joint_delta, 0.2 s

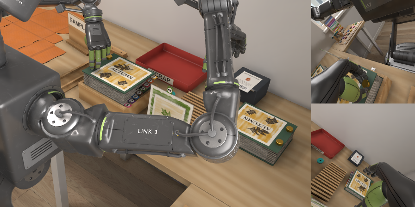R joints 116 70 -75 103 88 -95 33, 448 -355 1105, 0 1 -100, 100 -1 0, 96, tips 15 -12 123, 21 106 124, 4 106 125, -13 107 122, -28 104 102. L joints 94 35 -87 89 128 -83 -71, 426 78 914, 0 0 -100, 58 81 0, 14, tips 15 -33 125, 24 -63 126, 6 -61 125, -10 -41 64, -22 -39 58. Torso joints 304. Base. Camera -381 -715 1632, 66 43 -62, 59 -80 7

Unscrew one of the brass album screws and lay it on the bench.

R502499501498501498499500 L519562480590454629689486t501487495i499507498m500505498r500500497l501500499 T498 B500500500
